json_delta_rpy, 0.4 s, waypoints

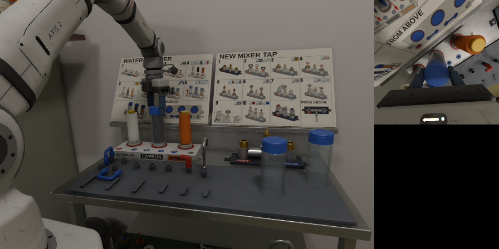R 715 75 164, 0 0 -100, -46 -89 0, 57. Camera -92 -338 343, 91 33 -25, 33 -94 -4

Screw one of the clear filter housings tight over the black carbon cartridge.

{"arm": {"position": {"x": 0.3, "y": -0.9, "z": -0.1}, "rotation": {"roll": -0.4, "pitch": -0.3, "yaw": -50.7}, "grip": 0.43}}
